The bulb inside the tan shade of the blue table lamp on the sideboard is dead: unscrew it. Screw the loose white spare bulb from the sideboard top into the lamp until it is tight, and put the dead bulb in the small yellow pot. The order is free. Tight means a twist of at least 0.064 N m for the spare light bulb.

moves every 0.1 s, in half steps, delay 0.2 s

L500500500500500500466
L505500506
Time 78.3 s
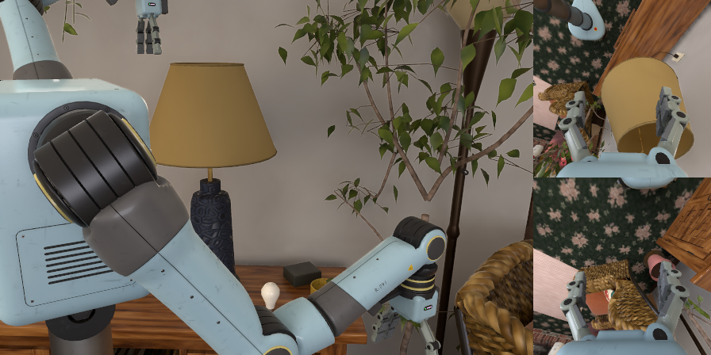C516 R566633428500600501452499588104e500604392 L424503562500600501452500588104e360474524

L514500519500500498500
L528498540502502496500
L543500560501502494500
L557500577503502494500
L566500591503504492500
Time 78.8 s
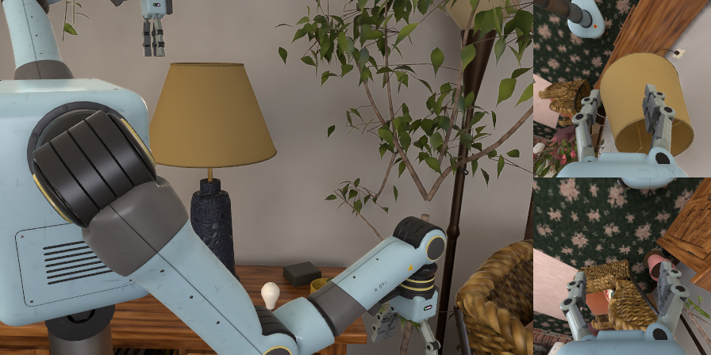C516 R566633428500600501452499588104e500604392 L429503569503600501453501588070e367472525

L569500596503504492500
L569500598503504492500
L566500595505502492500
L562500587505502492500
L548500568505502492500
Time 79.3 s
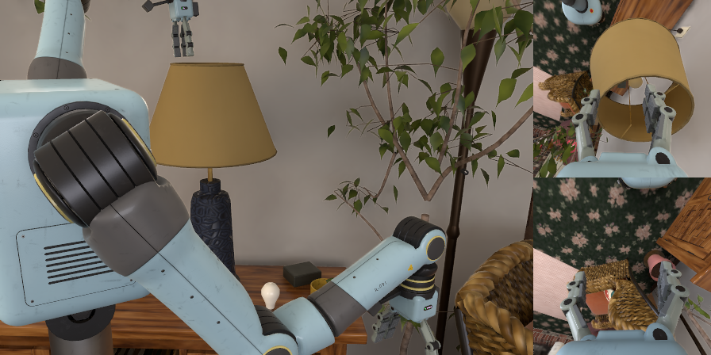C516 R566633428500600501452500588104e500604392 L446503593509600502456502590070e393469532

L532498549
R498498498 L516498527
L507498509
hold
hold
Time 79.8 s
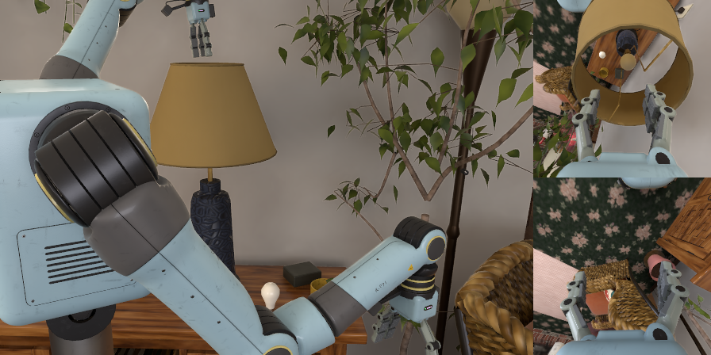C516 R566633428500600501452499588104e500604392 L454503604513599504457502590070e409475537

L498498500
hold
hold
hold
hold
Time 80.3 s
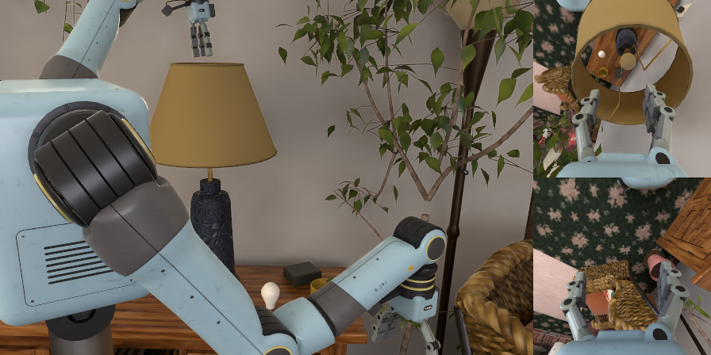C516 R566633428500600501452499588104e500604392 L454503604513599504457502590070e409475537

L498498498
L498496498
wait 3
L500504502500496502500
L501510506498490504500
L503516512497482508500
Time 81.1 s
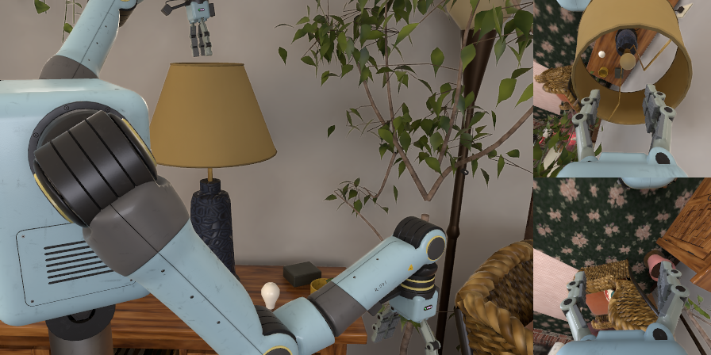C516 R566633428500600501452499588104e500604392 L454503604513599504457502590070e410475537

L506526518497476510500
L508540521495472512500
L506556524493470515500
L506580522495480510500
L504600520496490504500
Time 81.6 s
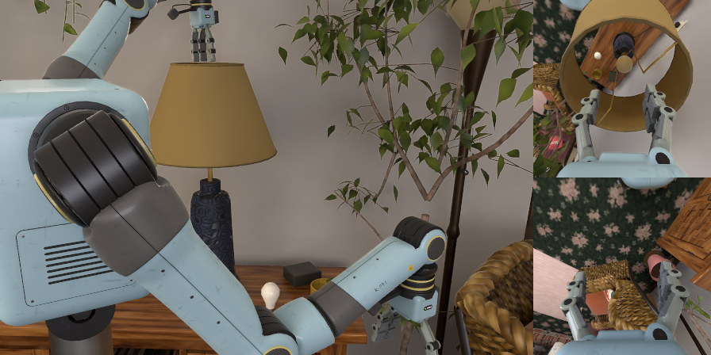C516 R566633428500600501452499588104e500604392 L455509607504600502441501580070e420482541

L501608514
L499604512498498498500
L503594508498502498500
L504582504498504496500
L503570494499510494500
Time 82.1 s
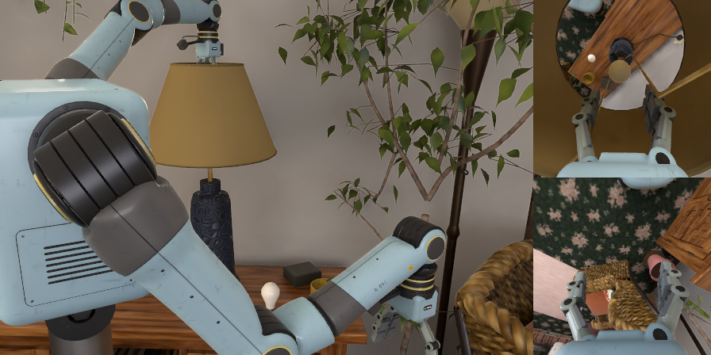C516 R566633428500600501452499588104e500604392 L456534612501600499434501576070e415487545

L501560484499514492500
L498546480501518492500
L498536482501520494500
L497526488504520498500
L497524492504520502500
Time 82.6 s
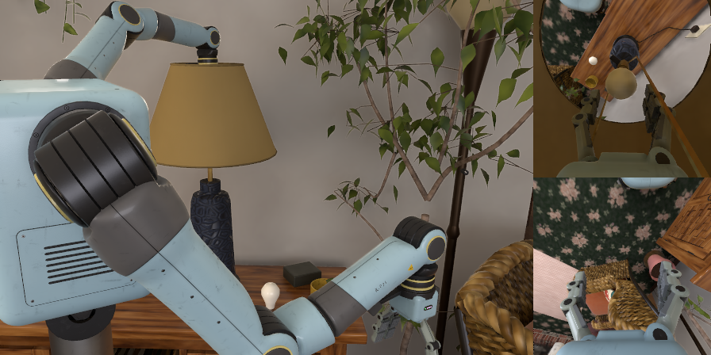C516 R566633428500600501452499588104e500604392 L457550610505600498443504582070e407487547

L495520494504518502500
L494520495502518502500
L494516497502516502500
L496512496502512502500
L498508498502506502500
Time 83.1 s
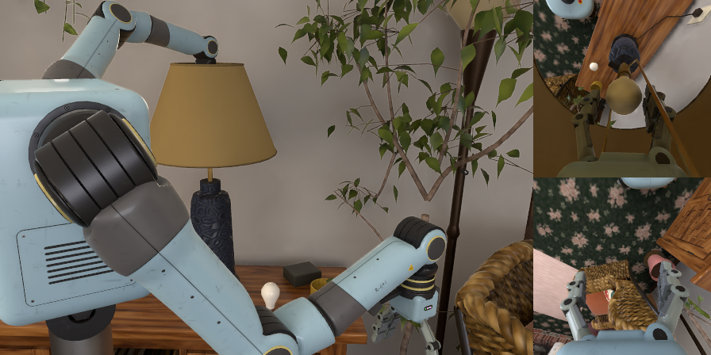C516 R566633428500600501452499588104e500604392 L456556609504600500458502591070e404487547

L500502498
hold
hold
hold
L500500502500502498481
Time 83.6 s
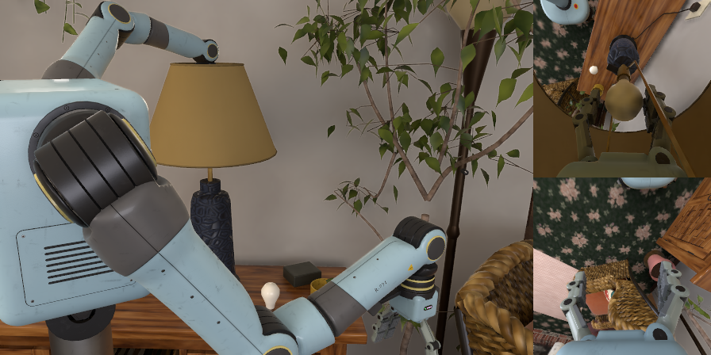C516 R566633428500600501452499588104e500604392 L456558608503600501461500592070e404487547

L500500504502502498500
hold
L498498500500494500500
L500498498500470500500
L500498498500442500500
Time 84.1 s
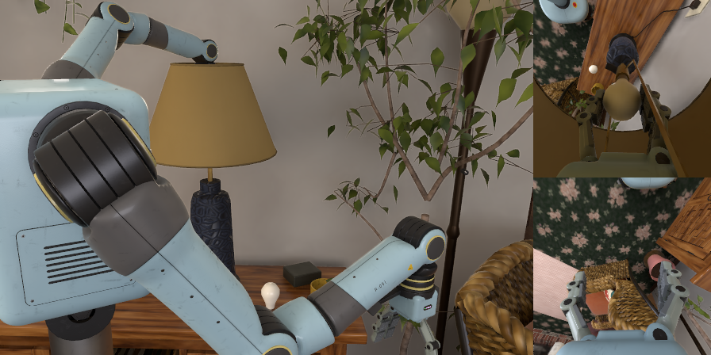C516 R566633428500600501452499588104e500604392 L456558609504600502461500592055e403488548

L500498498500426500500
L500498498500426502500
L500498498500452500500
L500498498500480500500
hold
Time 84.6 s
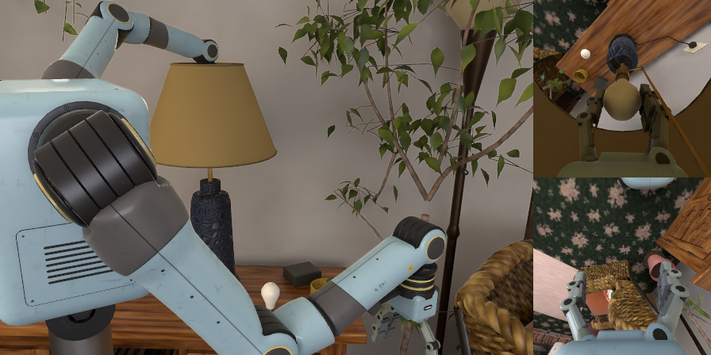C516 R566633428500600501452499588104e500604392 L456558609503600504421500561055e403487547

hold
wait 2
L500498498500506500510
L500498498500518500508
L500498498500552500500
L498500498500586500500
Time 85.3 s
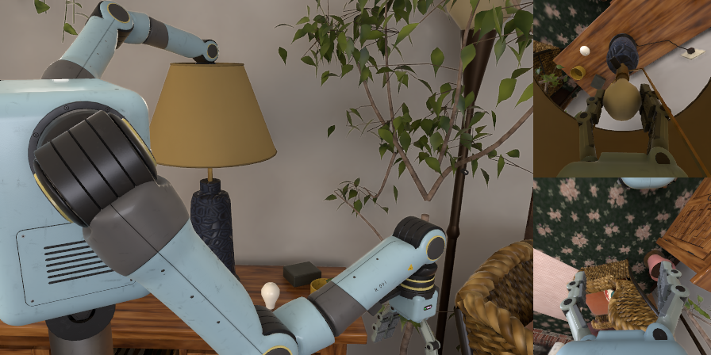C516 R566633428500600501452499588104e500604392 L456558609503600503423500564063e403487547

L498500500500606500500
L498500500500604500500
L500498498500568500500
L500500498500528500500
hold
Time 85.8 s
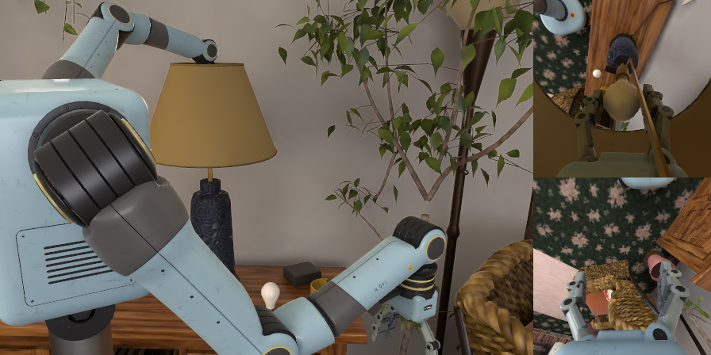C516 R566633428500600501452499588104e500604392 L456558609504600500487500599063e404488548

hold
hold
L500498500500500500489
hold
hold
hold
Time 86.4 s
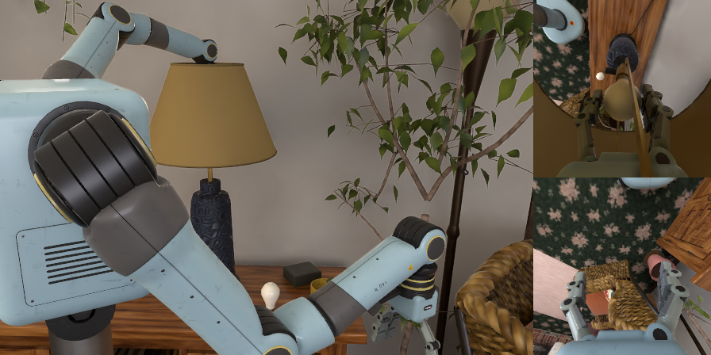C516 R566633428500600501452499588104e500604392 L456558609504600500489500599056e404488548

L498500498500476500500
L500500498500432500500
L500498498500396500500
L498498498500384502500
L498500498500406502500
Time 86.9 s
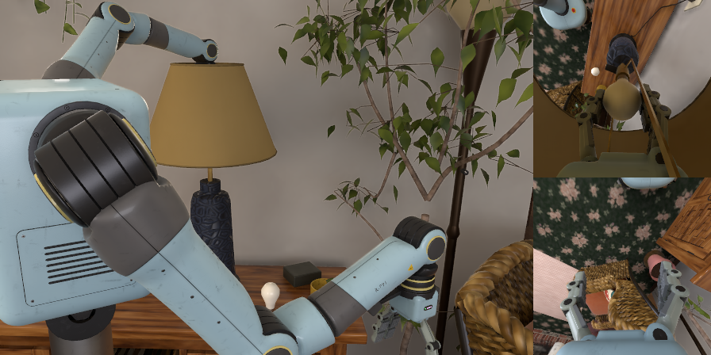C516 R566633428500600501452499588104e500604392 L456558609504600502452500588055e403488548

L498500498500450502500
hold
hold
hold
L500500498500506500510
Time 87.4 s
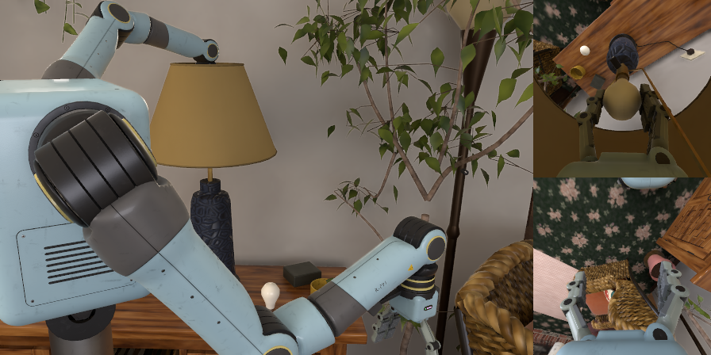C516 R566633428500600501452499588104e500604392 L456558609503600503420500560055e403487547

L500500498500518500508
L500498498500552500500
L498498498500586500500
L500498500500606500500
L500500500500602500500
L500498500502568500500
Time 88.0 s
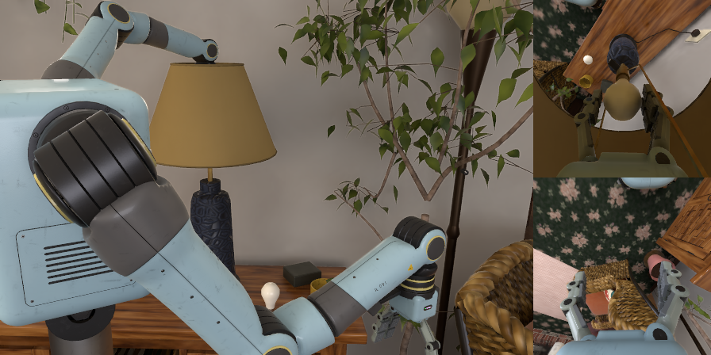C516 R566633428500600501452499588104e500604392 L456558609504600502451501587064e403488548

hold
L498498498500506500500
hold
hold
hold
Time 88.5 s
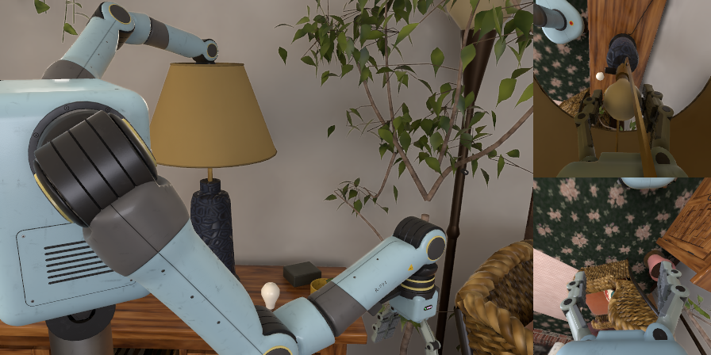C516 R566633428500600501452499588104e500604392 L456558609504600500490500599064e404488548

hold
L500500498500498500489
hold
hold
hold
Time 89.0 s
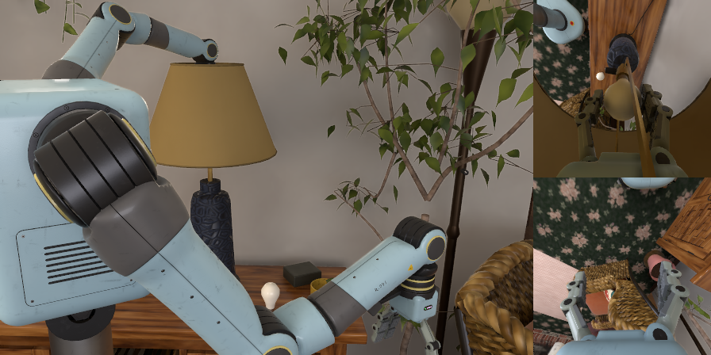C516 R566633428500600501452499588104e500604392 L456558609504600500489500599056e404488548

L498500498500494500500
L498500498500456500500
L500498498500412500500
L500498498500388500500
L500498498500390500500
